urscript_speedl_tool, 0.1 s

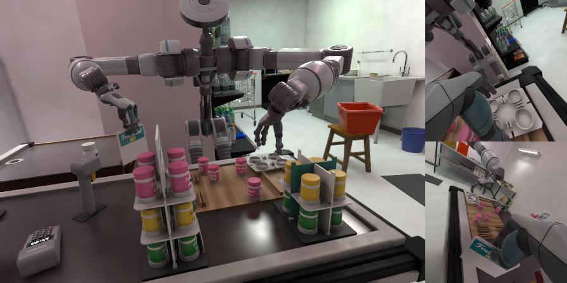R -361 245 972, 8 100 -3, 87 -8 -48, 0, tips 22 48 153, 30 67 154, 6 68 155. L 220 357 966, 0 100 0, 38 -1 -93, 103, tips 21 4 153, 30 -120 154, 6 -120 154. Camera 469, -2 31 95, 100 7 0

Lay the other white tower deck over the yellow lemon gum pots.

speedl(in_tool([0.000, 0.000, 0.000, 0.00, 0.00, 0.00]), a=5) # right
rq_move(255) # right
set_thumb([0.000, 0.000, 0.000]) # right
set_index([0.000, 0.000, 0.000]) # right
set_middle([0.000, 0.000, 0.000]) # right
speedl(in_tool([0.001, -0.053, 0.091, 0.01, -0.02, 0.29]), a=5) # left
rq_move(33) # left
set_thumb([0.000, 0.000, 0.000]) # left
set_index([0.000, 0.000, 0.000]) # left
set_middle([0.000, 0.000, 0.000]) # left
